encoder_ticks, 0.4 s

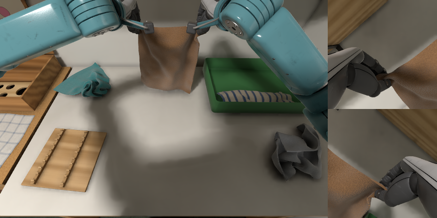R joints 75 25 -48 108 18 -84 54, 639 -105 300, 49 11 -87, 87 0 49, 0, tips 15 43 122, 18 59 125, 4 54 124. L joints 94 30 -73 106 27 -78 74, 640 82 300, 49 -10 -87, -87 0 -49, 0, tips 18 -44 122, 21 -58 125, 4 -57 124. Torso joints 251. Base. Head 0 52. Camera 166 0 519, 62 0 -78, 0 -100 0
2897,2336,1503,3277,2257,1096,2660,0,15,43,122,18,59,125,4,54,124,3114,2394,1216,3254,2353,1164,2886,0,18,-44,122,21,-58,125,4,-57,124,251,0,0,2048,2048,2635

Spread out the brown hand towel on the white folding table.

2846,2365,1482,3352,2239,1074,2701,0,18,62,114,19,40,118,4,50,121,3069,2416,1203,3328,2325,1130,2925,0,18,-63,113,20,-42,118,4,-52,121,251,0,0,2048,2048,2636
